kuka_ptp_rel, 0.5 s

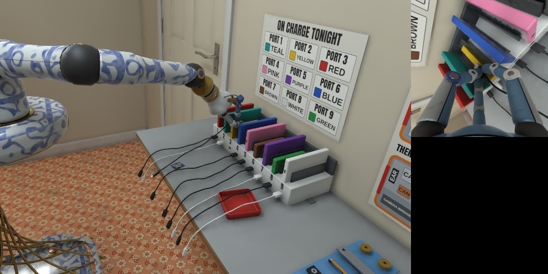R joints 56 83 73 77 78 -34 32, 760 -193 912, 70 1 -71, -71 0 -70, 5, tips 0 -2 144, 14 6 146, -14 6 146. Torso joints 578. Base. Camera 201 -1005 1367, 42 77 -47, 89 -46 4

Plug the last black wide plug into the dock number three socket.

PTP_REL {A1 -0.33, A2 0.62, A3 -0.52, A4 -0.48, A5 -0.57, A6 0.53, A7 0.25}
GRIP(0.0)
